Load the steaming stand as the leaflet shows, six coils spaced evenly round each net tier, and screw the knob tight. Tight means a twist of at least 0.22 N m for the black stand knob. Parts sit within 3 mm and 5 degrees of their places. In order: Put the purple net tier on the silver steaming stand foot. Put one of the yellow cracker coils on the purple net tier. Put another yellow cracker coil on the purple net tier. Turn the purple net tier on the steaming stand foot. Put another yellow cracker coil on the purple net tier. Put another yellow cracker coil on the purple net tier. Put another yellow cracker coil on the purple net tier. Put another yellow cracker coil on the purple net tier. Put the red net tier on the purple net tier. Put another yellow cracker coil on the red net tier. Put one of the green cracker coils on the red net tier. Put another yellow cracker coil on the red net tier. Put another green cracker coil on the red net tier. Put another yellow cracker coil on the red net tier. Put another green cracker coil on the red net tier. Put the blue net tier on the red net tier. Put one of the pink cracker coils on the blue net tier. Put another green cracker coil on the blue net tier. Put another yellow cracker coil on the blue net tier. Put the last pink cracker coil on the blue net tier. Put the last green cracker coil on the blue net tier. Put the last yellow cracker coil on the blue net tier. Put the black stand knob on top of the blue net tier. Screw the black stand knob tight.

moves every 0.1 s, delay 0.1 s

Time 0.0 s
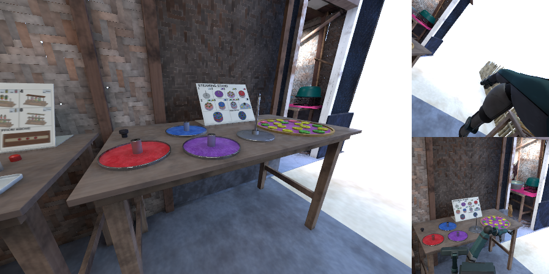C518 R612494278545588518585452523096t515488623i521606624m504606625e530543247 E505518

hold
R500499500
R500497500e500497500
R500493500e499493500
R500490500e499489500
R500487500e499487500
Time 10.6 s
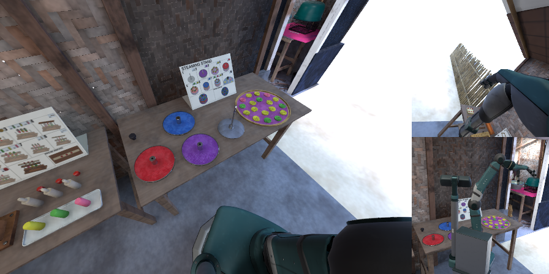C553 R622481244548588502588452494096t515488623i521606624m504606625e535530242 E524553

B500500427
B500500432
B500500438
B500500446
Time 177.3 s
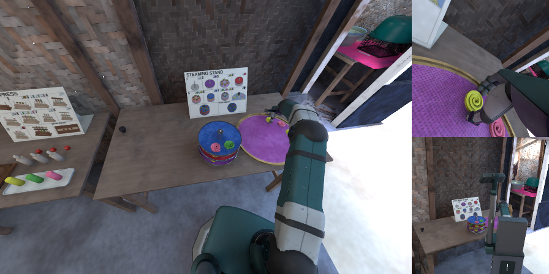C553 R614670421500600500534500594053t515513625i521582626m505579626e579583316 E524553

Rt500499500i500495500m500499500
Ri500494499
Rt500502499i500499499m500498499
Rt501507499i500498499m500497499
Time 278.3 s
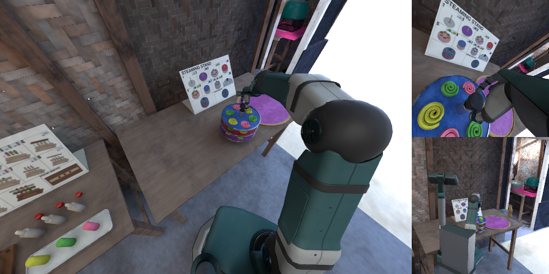C553 R552620398500600500502500600025t506518625i525572626m506545570e553540285 E524553

R501500500t500510500i501491499
Rt506511499i495489498
Rt507510499i494490498
Rt508505500i495493498
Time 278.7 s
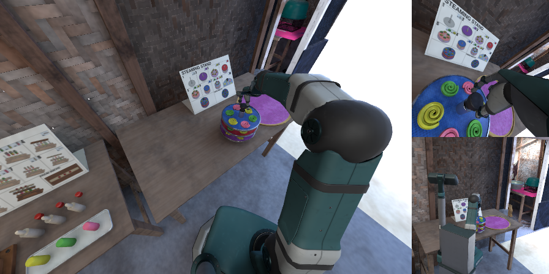C553 R552620398500600500503500600011t498528625i533563625m506545570e553540285 E524553

Rt509504500i494494498
Rt510504500i493494498
Rt511504499i491495498
Rt513505499i491494498
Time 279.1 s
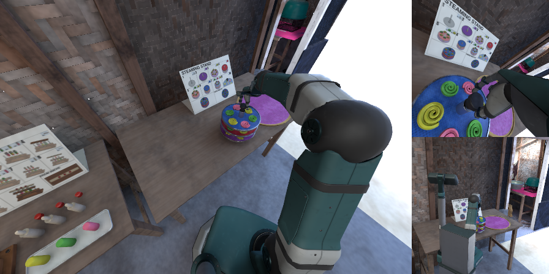C553 R552620398500600500503500600014t501526625i530565626m506545570e553540285 E524553

R500500499t513506498i491494497
Rt513508498i492492497
Rt511509498i493491498
Rt509510498
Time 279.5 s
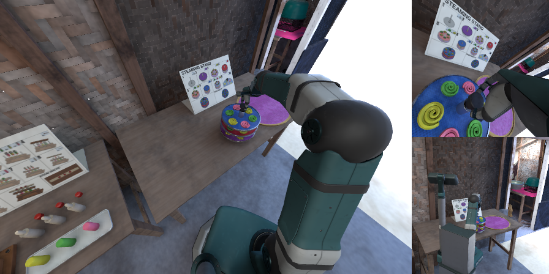C553 R552620398500600500502500600021t511521625i519569625m506545570e553540285 E524553

Rt504498500i498502500
Rt503496500i500504500
Rt500496500i501504500
Rt492498500i508502500
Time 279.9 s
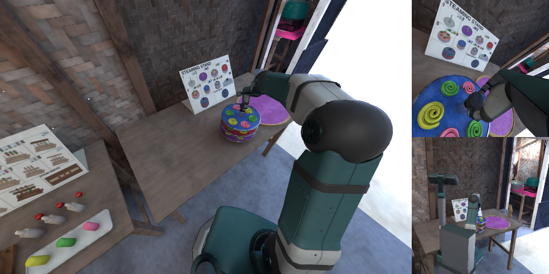C553 R552620398500600500502500600024t517519625i514571626m506545570e553540285 E524553

Rt484502500i515497500
R501500500t481507500i518493500
Rt486509500i512492500
R501500500t496510500i504491499
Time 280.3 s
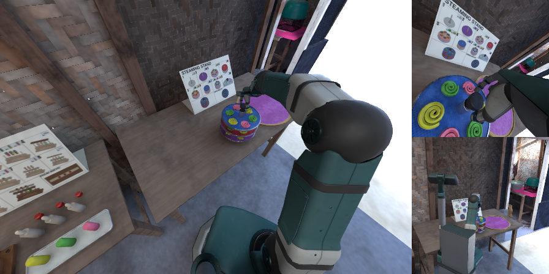C553 R552620398500600500502500600023t502519625i529570626m506545570e553540285 E524553

Rt504511499i497490498
Rt507511500i494490498
Rt508506500
Rt508504500i494493498
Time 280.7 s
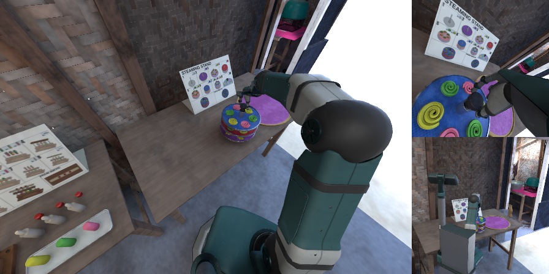C553 R553620398500600500503500600010t498529625i534563625m506545570e553540285 E524553

Rt509504500i493494498
Rt511504499i492494497
Rt512504499i491494498
Rt513505498i491494497
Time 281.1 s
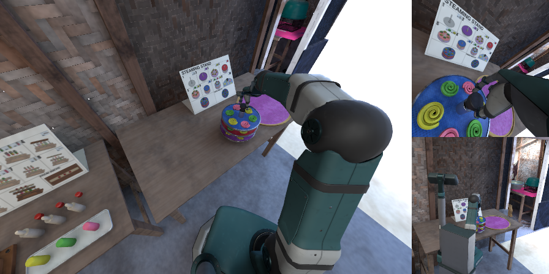C553 R552620398500600500503500600014t502525625i529566626m506545570e553540285 E524553

Rt513507498i491493497
Rt512509498i492492498
R499499500
R499499500t505499500i497501500
